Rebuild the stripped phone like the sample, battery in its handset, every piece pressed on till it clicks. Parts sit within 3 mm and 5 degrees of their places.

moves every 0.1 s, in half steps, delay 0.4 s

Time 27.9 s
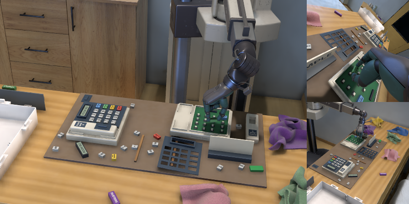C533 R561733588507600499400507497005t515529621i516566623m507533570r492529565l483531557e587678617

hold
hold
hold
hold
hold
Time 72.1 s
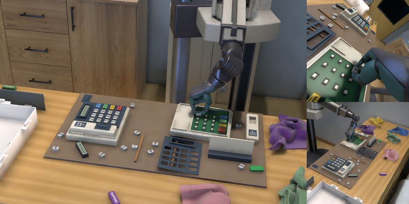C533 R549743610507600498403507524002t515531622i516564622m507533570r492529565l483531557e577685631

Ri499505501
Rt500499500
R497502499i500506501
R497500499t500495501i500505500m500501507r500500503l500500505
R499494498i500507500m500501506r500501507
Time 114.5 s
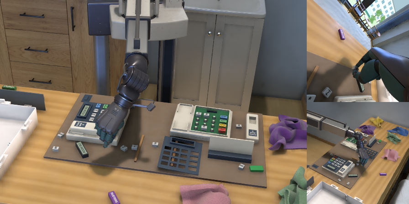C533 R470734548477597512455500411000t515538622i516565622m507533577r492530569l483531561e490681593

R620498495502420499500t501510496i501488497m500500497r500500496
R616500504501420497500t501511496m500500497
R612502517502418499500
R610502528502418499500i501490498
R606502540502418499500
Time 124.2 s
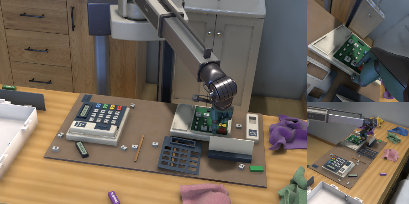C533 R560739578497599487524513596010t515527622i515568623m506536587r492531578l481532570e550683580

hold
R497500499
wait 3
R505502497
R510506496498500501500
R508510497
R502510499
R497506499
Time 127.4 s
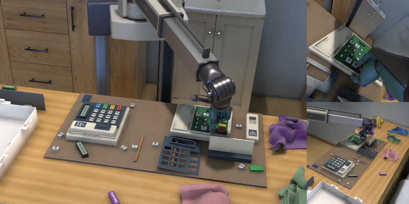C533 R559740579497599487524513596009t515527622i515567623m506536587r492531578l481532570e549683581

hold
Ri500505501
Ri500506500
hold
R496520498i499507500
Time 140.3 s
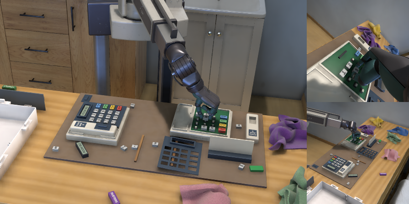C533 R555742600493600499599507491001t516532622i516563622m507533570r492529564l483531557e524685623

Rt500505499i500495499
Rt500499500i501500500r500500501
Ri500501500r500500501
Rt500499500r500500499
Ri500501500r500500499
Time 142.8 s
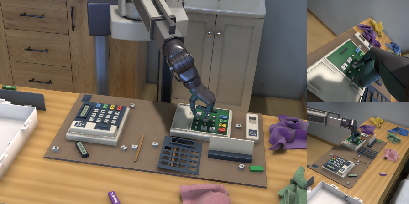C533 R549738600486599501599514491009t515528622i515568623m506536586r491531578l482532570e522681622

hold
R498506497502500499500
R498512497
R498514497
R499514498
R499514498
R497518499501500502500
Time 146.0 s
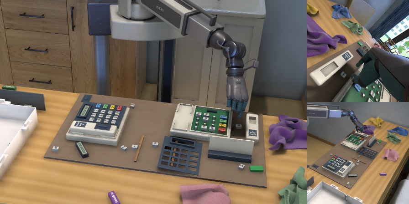C533 R584735598500600501504501400010t515527622i515569623m506536587r491532578l481532571e563680643

R499500498500500500500
hold
hold
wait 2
R502512499
R506524498500502500500
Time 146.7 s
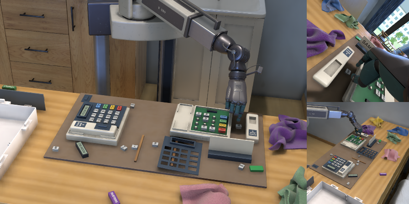C533 R585741601500600500491500400010t515527622i515569623m506536587r491532578l481532571e567685647

R508530497
R506532498
R504530500
R500526500t500501500i500496499
R499518498t500504500i500493499
R499510498i500495499
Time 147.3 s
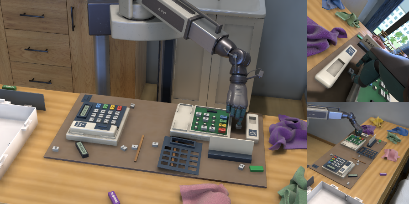C533 R586746601500600500490500400010t515527622i515569623m506536587r491532578l481532571e569689647

Rt500504500i500499500
Rt500504500
Rt500504500
Rt500504500
Rt500504500i500499500
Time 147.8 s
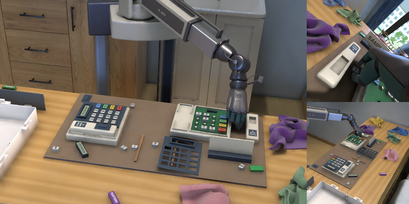C533 R587751601500600500490500400004t515530622i516563622m506536587r491532578l481532571e570694647

Rt500504500
Rt500499500i500501500
Rt500503499i500498500m500500499r500499499l501500500
Rt501507497i501493499m500499496r500499496l501500497
Rt501512496i501489498m500498496l502499496
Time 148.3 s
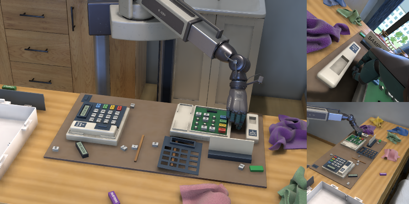C533 R587751601500600500490500400000t515535622i515565623m506536587r491532578l481532571e570694647

R499498498i502489498m500498496r500499496
R496484498t501512496i502489498m500498496r500499496l502500496
R493464497t501513496m500498496r500499496l502500496
R476444496502502499500m500499496r500499496
R452436495504504500500m500499496r500499496l501499496
R419446492506506498500t502513495m500499496r500499496l500499496
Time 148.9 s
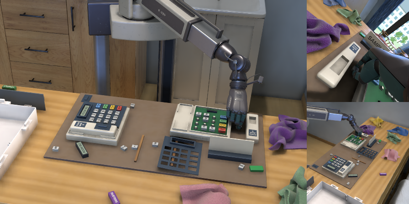C533 R587751601500600500490500400000t515537622i516563622m506534583r491531575l482531567e570694647

R394466494509508499500m500499496r500499496
R385484497509510499500m500499496r500499496l500500498
R390496501509510499500m500499496r500500496l501501498
R406504505509508499500
R424510508507506500500m500500497r500500497
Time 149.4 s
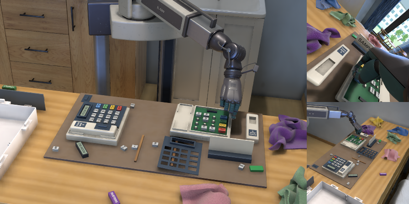C533 R577737600501600503488503401000t515537622i516562622m506532577r492529570l483530560e561682646

R448514504506504501500
R471516502503502501500m500501498r500500497
hold
R497504499
hold
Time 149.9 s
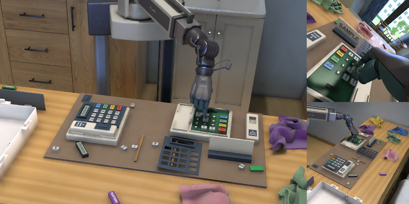C533 R551736601503599510481511403000t515537622i516562622m507531572r492529566l484531557e539679646

hold
hold
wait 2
R496502498500504500500
R496504498500510500500
R496508498500510500500t503513495
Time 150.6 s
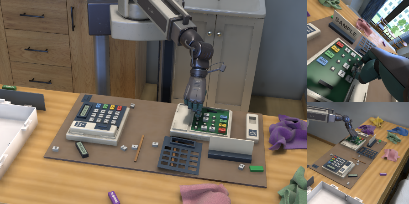C533 R547738602503599512480512403000t515537622i516562622m507532570r492529565l483531556e536681646

R497510499
R497510499
R499510498
R499508498
R499508498
R499506498
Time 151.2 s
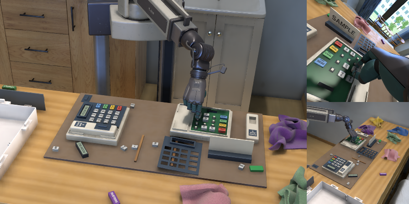C533 R547740602503599511474512404000t516537622i516562622m507532570r492529565l483531556e537682646

R498504497
R496504498
hold
R499500498
hold
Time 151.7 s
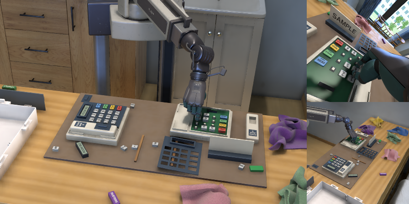C533 R547742602503599511474512404000t516537622i516562622m507532570r492529565l483531556e537684645

hold
R498500497500496500500
R498500497500492500500t502510496i500493498
Rt500504499i500498500r500500499l500500501
Rt499500500i500501500r500500501l499500500
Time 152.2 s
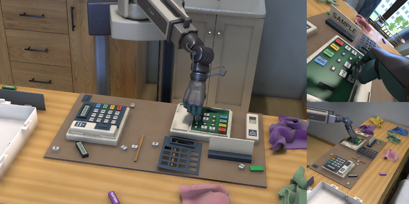C533 R547743602503599511474512404000t516536622i516562622m507532570r492529565l483531556e537684645

Rt499499500r499500500l501500500
Ri500501500r500500499l501500500
Rt500499500i500501500r500500499
Rt500496500i500503501
Rt499491500i499506501m500500504r500500503l500499504
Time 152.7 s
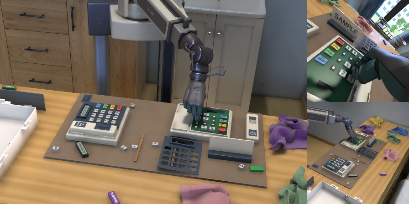C533 R547743602503599511478512403000t516535622i516563622m507532570r492529565l483531556e537684645

Rt498489500i499505501m500501507r500501506l499500509
Rt498489500i499502500m500503512l499500507
Rt498488501l499502509
Rt498489501i499503500r499501503
Rt498489502i499504500m500501503r499501503l500501506
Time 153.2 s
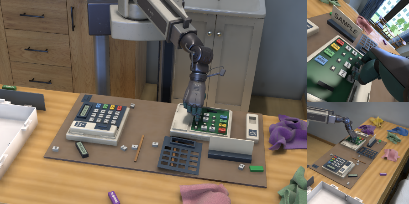C533 R547743602503599511478511403000t517534621i516566623m507532571r492528566l483531557e537684645

R498502497i499505500m500501503r499501503
R497500495t499487503i499509501r500501503l501501502
R497498495t499486502i499510501m500501502r500501503l501501502
R498494497t499487502i499512501m500500502
R498482501t499487502i499514501
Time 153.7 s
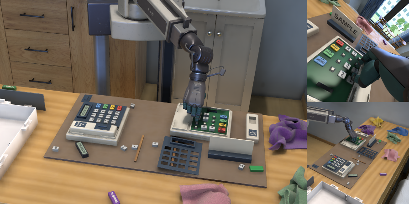C533 R547742601503599511478512403005t515529620i515564622m507535583r491530575l481531568e537684645

R501472509503500501500t499495501i499505500
R503480524504500500500t501506499i501493499
R504494536t501514498i501486499m500499498r500499497l501500498
R503502527t501506500i500496500m499500500r500499500l501500500
Rt500504500
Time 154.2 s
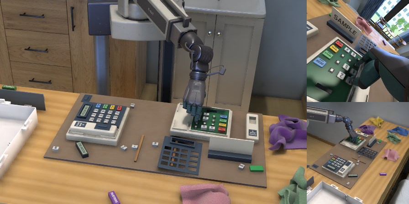C533 R547740601503599511478512403022t514518622i515574623m507536587r492532578l482532571e537683645

Rt500502500i500499500m500501500r500500501
Rt500501500i500502500m500501501
hold
Ri500502500
hold
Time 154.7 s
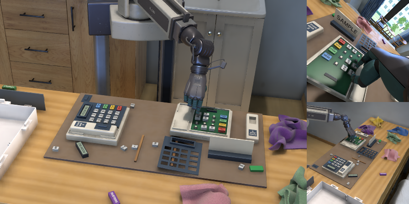C533 R548738607503599513478513403010t515526622i515567623m506536586r492531578l482532570e537680650

hold
R498506501502500499500
R498512504
R498514504
R498512501
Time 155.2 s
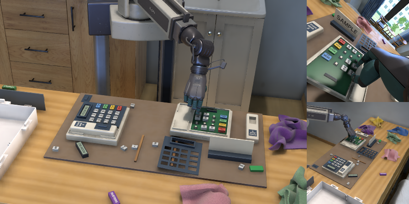C533 R548738607503599513478514403010t515527622i515567623m506537587r492531578l482532570e537680650

R499514498
R499518498i500501500
R498518501
Ri500503501
hold
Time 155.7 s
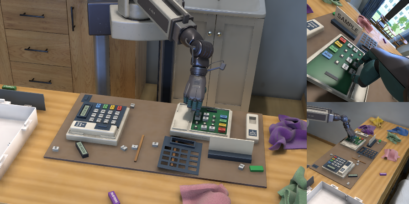C533 R548740608503599513478514403010t515527622i515567623m506537587r492531578l482532570e537682650

Ri499504501
Ri499505500
R500506500
R498496501i499506500
R497484499
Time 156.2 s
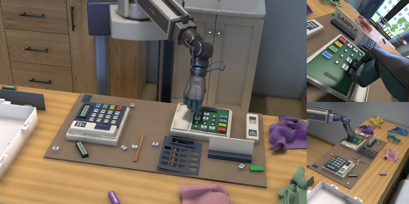C533 R548740608503599512478513403009t515527622i515566623m506537587r492531578l482532570e537682651

R495474496t500497500i500505501
R482470478500508500500i500501500
R460474459500518500500
R436480436498528501500
R416486423498534501500
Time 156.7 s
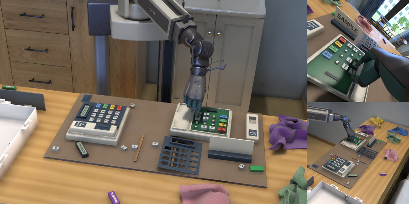C533 R548739608503599514478514404012t515527622i515571623m506537587r492531578l482532570e537681651

R403492417497538502500
R395496420495540503500
R388498424495542503500
R387498430497542502500
R381500436498540504500
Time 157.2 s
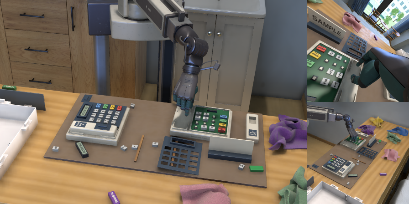C533 R535733596505599512460513409015t515524622i515571623m506537587r492531578l482532570e530676639

R381500443496538505500
R377500448496540505500
R374502454497540507500
R371502461499540506500
R373502467499540506500
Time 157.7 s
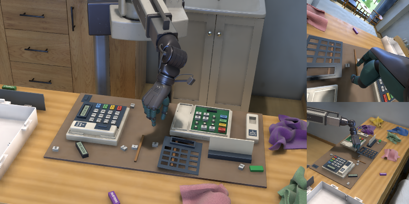C533 R503732575507600507427510432015t515524622i515571623m506537587r492531578l482532570e510676616

R371502472499538506500
R370506478499538506500
R367508485499538506500
R371508491499536506500
R375512496499536506500
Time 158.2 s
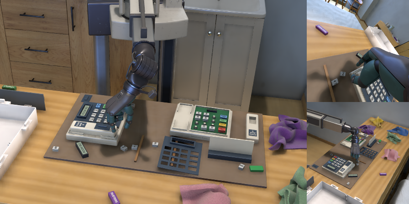C533 R473732565506600503409506460015t515524622i515571623m506537587r492531578l482532570e493677603

R382516501499534506500
R401522504500528504500
R425526505500522504500
R453528504499514503500
R478526502501506502500
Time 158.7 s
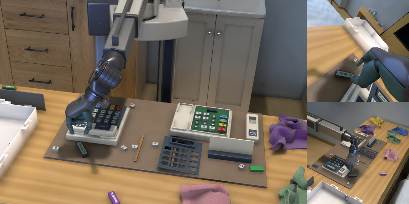C533 R438734562503600501400503493015t515524622i515571623m506537587r492531578l482532570e468680591

R493516500
hold
R500500500
hold
hold
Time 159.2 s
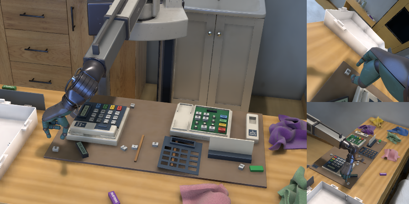C533 R420740563501600501401501511015t515524622i515571623m506537587r492531578l482532570e454686587

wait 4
R502500499
hold
R502500499
hold
hold
R500512496498502501500
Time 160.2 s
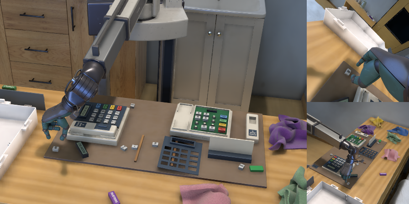C533 R420741563500600501401500510015t515524622i515571623m506537587r492531578l482532570e454687587

R502522492
R502530492
R500532493
R500530496
R501524497t500502500i500501500
R502516499t500505500i500498500
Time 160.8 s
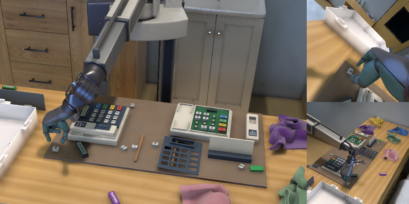C533 R420744562500600500401500511015t515524622i515571623m506537587r492531578l482532570e455689586

R500510500
Rt500505500
Rt500504500i500498500
Rt500504500i500498500
Rt500504500i500498500
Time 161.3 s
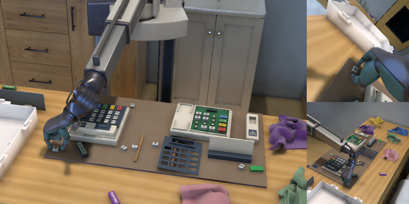C533 R421751561500600500401500511011t515527622i515570623m506537587r492531578l482532570e455695585

Rt500504500i500498500
Rt500504500i500497500
Rt500501500i500499500
Rt501505498i501495499m500499498r500500498l500500499
Rt501509496i502490498m501498496r500499496l501499497
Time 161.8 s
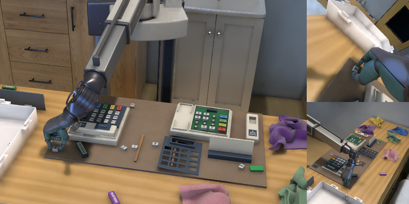C533 R420751561500600500401500511004t515533622i515568623m506537587r492531578l482532570e455695585

Rt501511496i502489498r500499496l502499496
R501498497m500498496r500499496l502500496
R502482499m500498496r500499496l502500496
R507464500m500498496r500499496l501499496
R531448497499502498500m500499496r500499496l501499496
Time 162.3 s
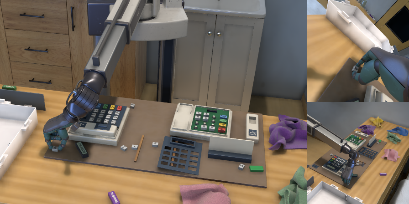C533 R420751561500600500401500511001t515535621i516566623m506536585r492531576l482531568e455695585

R560440493m500499496r500499496l501499496
R590446493m500499496r500499496
R613460492501502497500m500499496r500499496l500500498
R623474496501504497500m500499496r500499496l500501498
R628482500501504497500m500499496r500500496
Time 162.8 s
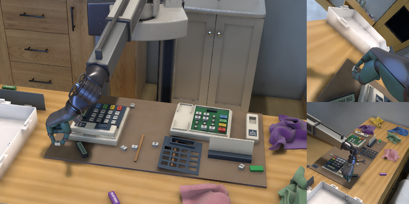C533 R425742561500600499401501512000t515535622i516566623m507533579r492529571l484530562e457689585

R626490505
R628494511500502496500m500500497l500501499
R626498515500504496500
R625500518t502510496m500501498r499501498
R625502522501502497500
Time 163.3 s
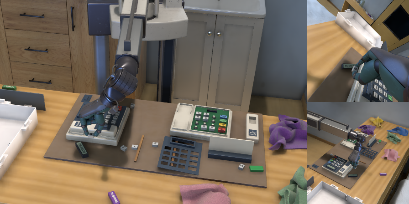C533 R456733560501600499401502514000t515535622i516566623m507532573r492528566l483531558e482680585

R625502530501504494500
R623500533
R621500537500502496500
R619502543500502496500
R618504548502504496500
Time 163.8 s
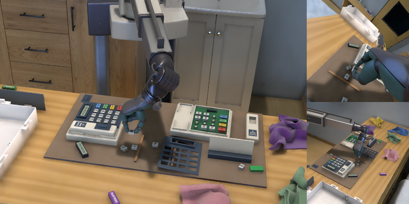C533 R494733566504600498402504517000t516535621i516567623m507533570r492529564l483531556e516679590

R618504551502504496500
R614506553500504496500
R607508558
R597510557502502496500
R580512549502502496500
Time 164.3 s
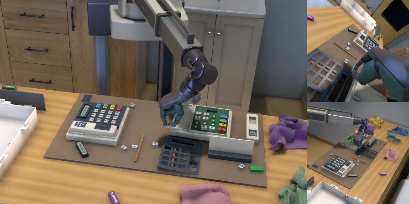C533 R523733577506600498402506520000t516535621i516567623m507533570r492529564l483531556e537678598

R562516539
R540520526501502497500
R520520513t501509497i501489498r500500498
R508512505
hold
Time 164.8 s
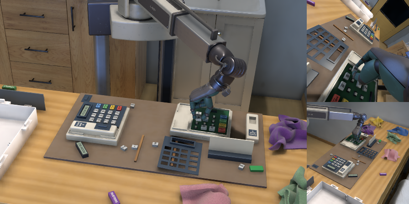C533 R549735591507600498403508522000t516535621i516567623m507533570r492529564l483531556e560680610

hold
hold
hold
hold
hold
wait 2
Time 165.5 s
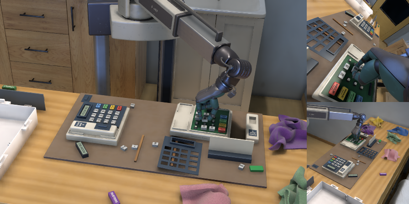C533 R554738594508600498403509523000t516535621i516566623m507533570r492529564l483531556e565682614

R497500499
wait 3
R498502501499498503500
R499504503495496508500
R500508504495496508500
R499510503
R497510499499500503500
R498508497
R499508498500500500500
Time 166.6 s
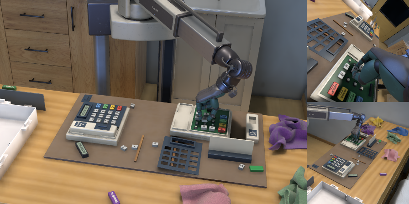C533 R554739595505600496402506521000t516535621i516566623m507533570r492529564l483531556e566683615

R499508498
R497506499
R497506499
R497504499
R497498499
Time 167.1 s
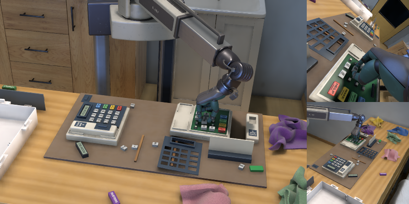C533 R554742595503600495402504520000t516535621i516566623m507533570r492529564l483531556e567686616

hold
hold
hold
hold
hold
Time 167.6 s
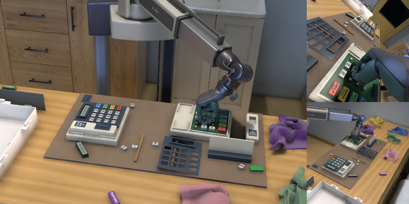C533 R554742595503600495402504520000t516534622i516565623m507533570r492529564l483531556e567687616

Rt500507498i501493499r500500499
Rt500502500i500498500r500500499
Rt500499500i500501500r499500500
Rr499500500
Rt500500499i500502500r500500499
Rt500500499r500500499
Rt500497500i500504500m500500501r500500501l500500501
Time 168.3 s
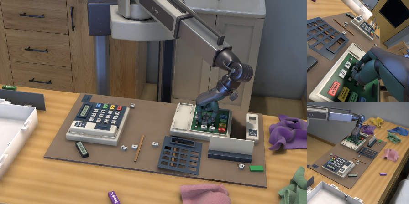C533 R554742595503600495402504520001t516533622i516565623m507533570r492529564l483531556e567687616

Rt500496500
Ri500502500m500500502
Rt500496500m500501507r500500503l500500507
Rm500502507l500500505
Ri499500500m500501505r500502509l500500507
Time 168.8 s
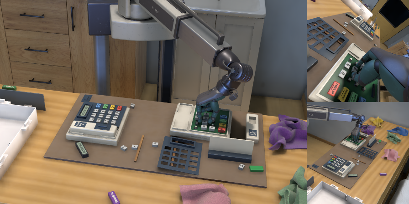C533 R554742595503600495402504520004t516531622i516568623m507533570r492529564l483531556e567687616

Rm500500507
R497500499m500501507r500502506l501500506
Rt500498500i500501500r499501504l500501506
R496496498t499497500i500503500m499501503l500501505
R497490499m499502503
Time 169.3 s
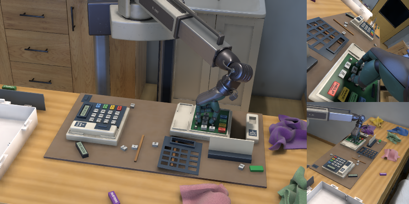C533 R554742595503600495402504520011t515526622i515570623m507534578r492530572l482531563e567687616

R502480499502500496500t500498500
R508474497502500492500t500502500i500497500
R522484493501500487500t500503500i500493500
R531496492502498485500t501508499i501489499m500499498r500499497l501500499
R522502493502498489500t500502500i500499500m501500500r501500500l500501501
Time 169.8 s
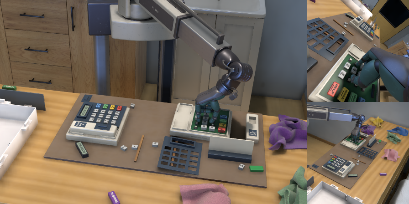C533 R553741595503600495402504520015t515524622i515572623m506535585r491531578l482532570e566686616

Rm500500501
hold
hold
Rr499500500
hold
